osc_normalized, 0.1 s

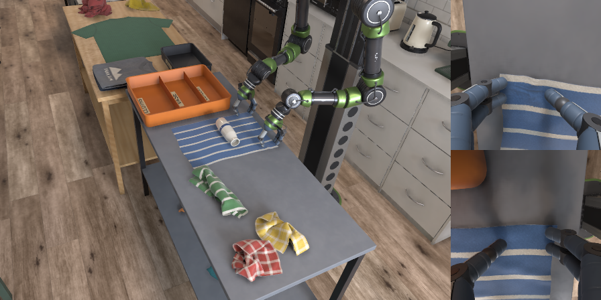R 369 -117 21, 0 0 -100, -100 -2 0, 51, tips 0 -34 145, 12 33 147, -12 34 146. L 367 143 21, 0 0 -100, 100 1 0, 50, tips 0 34 146, 12 -33 147, -12 -33 146. Base. Camera 1146 1202 1083, -35 -67 -65, -91 42 5

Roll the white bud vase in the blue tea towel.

[0.000, 0.000, -0.012, 0.000, 0.000, 0.000, 0.20, 0.000, 0.000, 0.000, 0.000, 0.000, 0.000, 0.000, 0.000, 0.000, -0.001, 0.000, -0.012, 0.000, 0.000, 0.000, 0.21, 0.000, 0.000, 0.000, 0.000, 0.000, 0.000, 0.000, 0.000, 0.000, 0.000, 0.000, 0.000]
